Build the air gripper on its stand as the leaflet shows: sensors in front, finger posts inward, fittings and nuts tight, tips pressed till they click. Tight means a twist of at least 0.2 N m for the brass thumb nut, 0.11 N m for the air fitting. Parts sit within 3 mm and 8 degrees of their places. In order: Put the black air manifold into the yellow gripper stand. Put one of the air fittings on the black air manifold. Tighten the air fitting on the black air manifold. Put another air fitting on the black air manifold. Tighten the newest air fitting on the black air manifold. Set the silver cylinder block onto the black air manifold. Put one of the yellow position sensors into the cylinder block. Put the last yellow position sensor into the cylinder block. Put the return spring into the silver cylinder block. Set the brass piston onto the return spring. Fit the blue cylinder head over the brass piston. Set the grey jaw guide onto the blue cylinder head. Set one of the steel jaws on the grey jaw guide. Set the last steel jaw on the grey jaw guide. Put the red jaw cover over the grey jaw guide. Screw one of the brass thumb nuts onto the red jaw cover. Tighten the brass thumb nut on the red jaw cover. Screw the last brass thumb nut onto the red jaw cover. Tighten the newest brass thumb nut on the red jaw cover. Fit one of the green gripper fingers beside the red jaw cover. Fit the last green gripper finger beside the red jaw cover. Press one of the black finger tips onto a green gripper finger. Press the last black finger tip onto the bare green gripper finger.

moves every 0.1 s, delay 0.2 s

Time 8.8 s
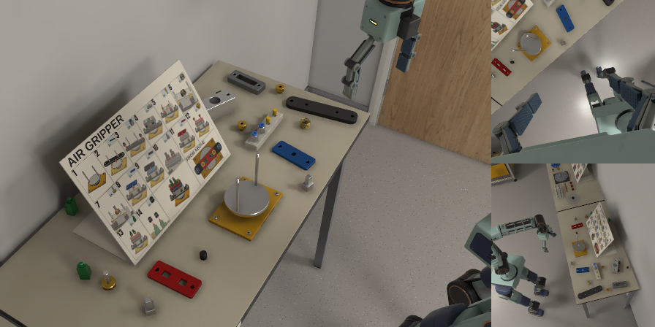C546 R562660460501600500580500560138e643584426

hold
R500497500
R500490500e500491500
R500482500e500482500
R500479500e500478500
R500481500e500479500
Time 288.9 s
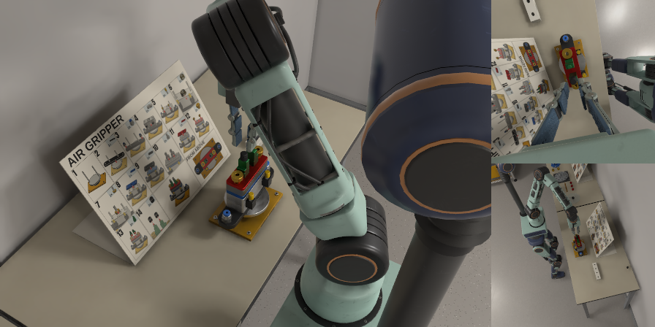C546 R498697457500600500587500450023e495584381

hold
B500499500
B500496500
B499493500
R501500501 B499489500
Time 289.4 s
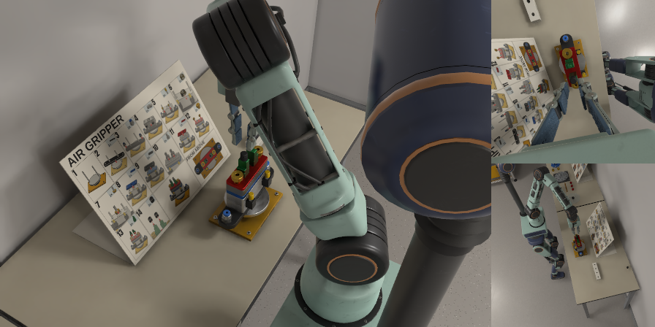C546 R497696457500600500587500450023e495584381

B499485500
B499482500
B499479500
B499476500
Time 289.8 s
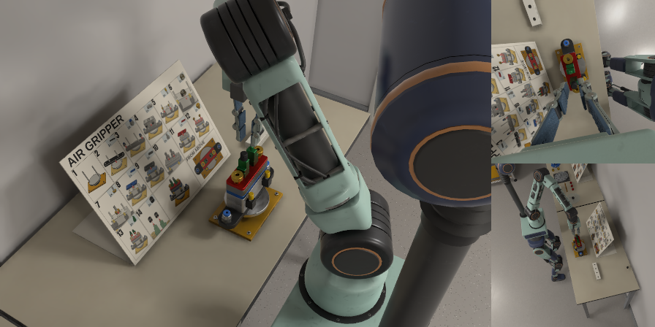C546 R500696461500600500587500450023e497584384

B499472500
B498470500
B498468501
B498466501
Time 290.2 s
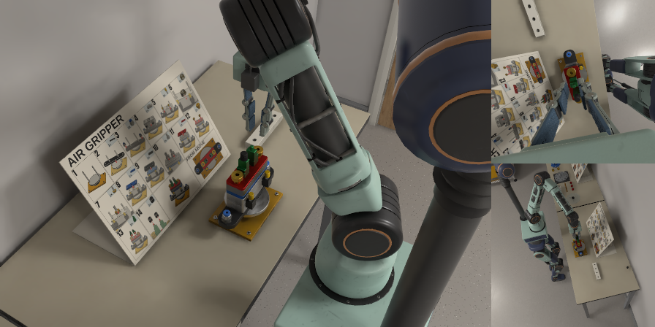C546 R506696470500600500587500450023e503584393

B498465500
B498463500
B498462500
B498462500
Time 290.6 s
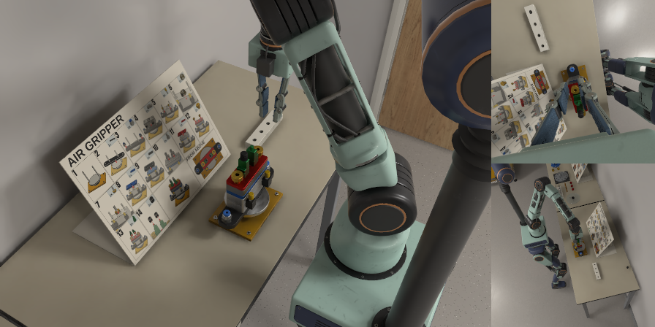C546 R514696482500600500587500450023e511584405

B498461500
B498462500
B498463500
B497463501
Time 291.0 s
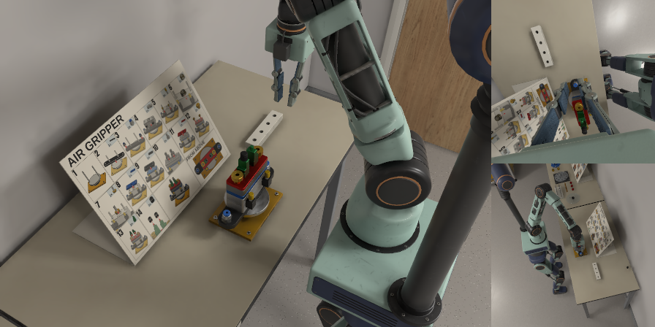C546 R524696498500600500587500450023e523584423

B498465501
B498466500
B498469500
B498470500
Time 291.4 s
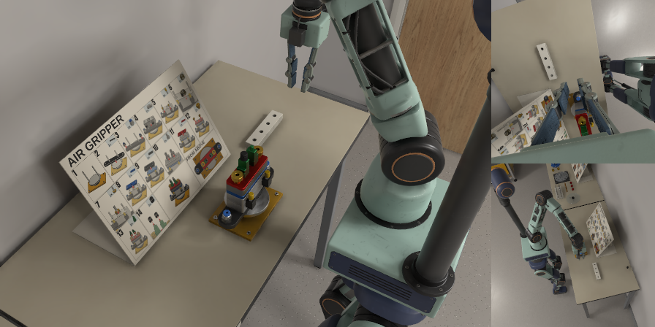C546 R532696510500600500587500450023e530584433

B499473500
B499476500
B499480500
B499483500
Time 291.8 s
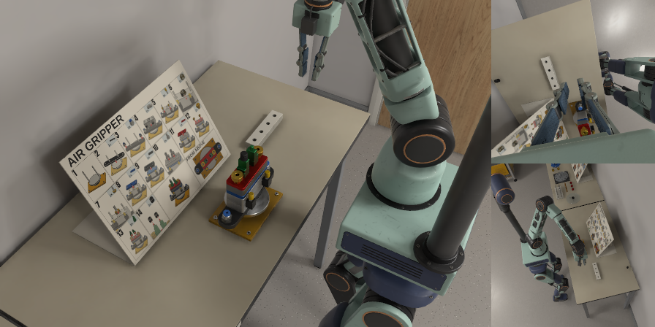C546 R539696521500600500587500450023e537584444

B499486500
B499490500
B499494500
hold
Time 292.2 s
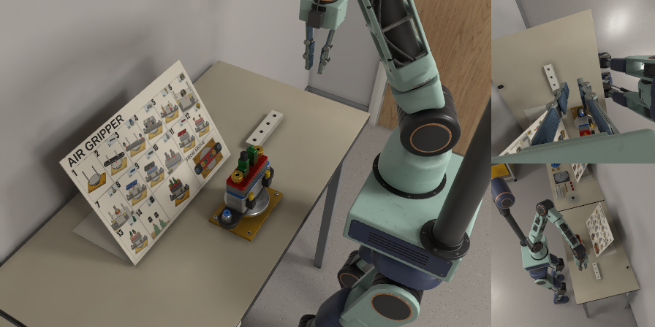C546 R544696527500600500587500450023e541584450

hold
hold
R493504503501496500508
R484508508501491499500
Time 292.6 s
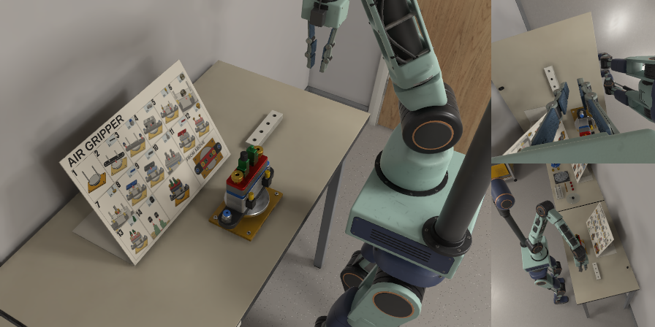C546 R545696528500600500587500450023e542584451

R470514516502483499500
R459521521504477499500
R452524524505473499500
R448525526505471499500
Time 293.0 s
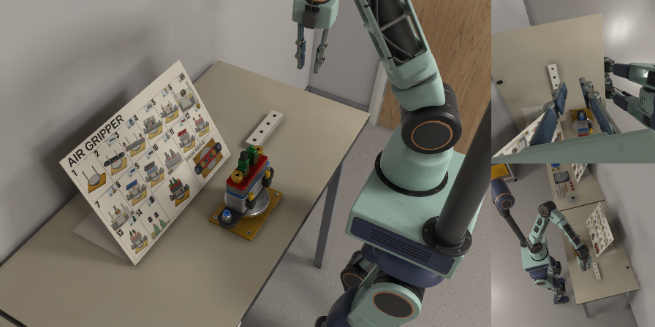C546 R537699532501600501593500463031e538587454

R447526527506470500500e477524518
R447526526506470501500e480524519
R447525526505472502500e484524521
R448526527505474503500e486526524
